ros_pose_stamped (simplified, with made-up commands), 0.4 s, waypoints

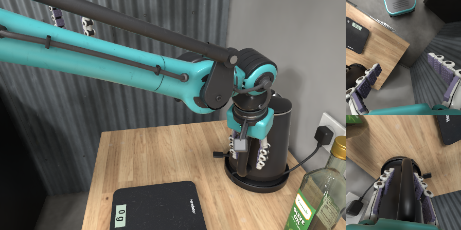R 711 -539 116, 26 0 -96, 1 100 0, 49. L 610 -57 356, 0 0 -100, 0 100 0, 116. Camera 250 -677 531, 65 53 -54, 61 -79 -3
right_pose: {position: {x: 0.7111, y: -0.5388, z: 0.1162}, orientation: {x: 0.003, y: 0.991, z: -0.002, w: 0.134}}
right_gripper: {position: 0.0490}
left_pose: {position: {x: 0.6099, y: -0.0571, z: 0.3564}, orientation: {x: 0.000, y: -1.000, z: -0.001, w: 0.001}}
left_gripper: {position: 0.1160}

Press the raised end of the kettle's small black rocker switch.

right_pose: {position: {x: 0.7041, y: -0.5390, z: 0.1351}, orientation: {x: 0.003, y: 0.991, z: -0.002, w: 0.133}}
left_pose: {position: {x: 0.6101, y: -0.0573, z: 0.3564}, orientation: {x: 0.000, y: -1.000, z: 0.000, w: 0.000}}
